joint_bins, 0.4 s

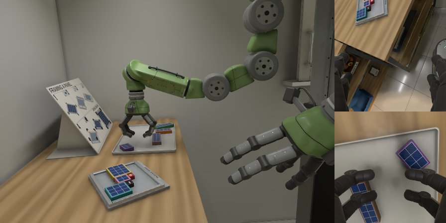R joints 24 1 54 55 59 -140 58, 510 -369 45, 4 7 -100, 90 -44 0, 42, tips 18 -29 131, 18 29 131, -18 29 130, -18 -29 131. L joints 34 -34 51 108 163 154 108, 393 201 138, 38 -55 -74, -92 -14 -36, 126, tips 18 74 147, 18 -74 147, -18 -74 147, -18 74 147. Torso joints 731. Base. Camera 665 527 350, -29 -93 -23, -95 31 -5

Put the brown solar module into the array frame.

149 92 134 163 125 114 79 85 128 128 128 128 128 128 128 128 128 128 128 128 128 128 130 127 126 130 127 255 128 128 128 128 128 128 128 128 128 128 128 128 126 128 128 128
